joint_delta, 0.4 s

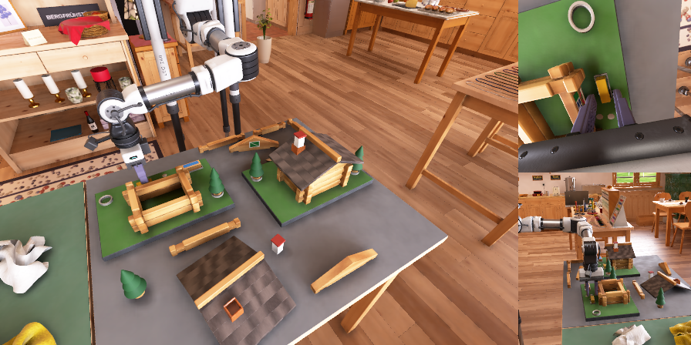R joints -16 87 96 97 94 85 -1, 681 -287 863, 0 0 -100, -99 -15 0, 28. Torso joints 665. Base. Camera 1313 -154 1372, -69 26 -67, 35 94 0

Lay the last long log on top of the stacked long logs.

R379512487650494520472500 T499 B500500500
